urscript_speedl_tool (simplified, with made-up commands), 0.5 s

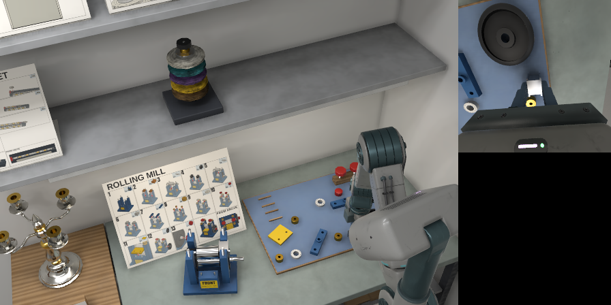R 330 1374 1065, 0 100 0, 22 0 -98, 28. Base. Camera 1417, -4 68 73, 100 6 0

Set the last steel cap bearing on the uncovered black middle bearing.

speedl(in_tool([-0.022, 0.002, -0.094, 0.00, 0.00, -0.09]), a=5)
rq_move(255)
set_base([0.000, 0.000, 0.000])
